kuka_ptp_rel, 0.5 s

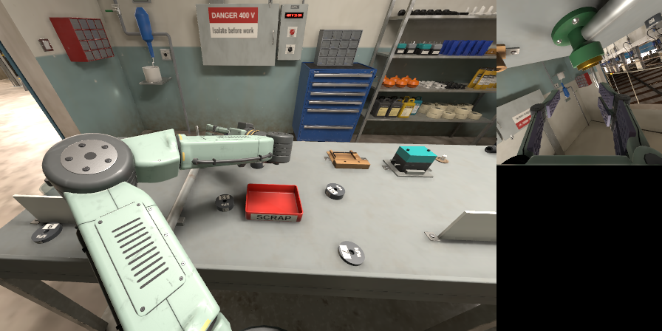R joints -63 115 92 118 -36 -106 -82, 780 226 127, 52 83 -18, -73 55 41, 66. Torso joints 573. Base. Camera 241 17 417, 78 16 -60, 20 -98 0

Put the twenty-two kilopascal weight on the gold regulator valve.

PTP_REL {A1 -0.02, A2 -2.84, A3 -11.35, A4 2.70, A5 -11.83, A6 6.78, A7 42.88}
GRIP(78.1)
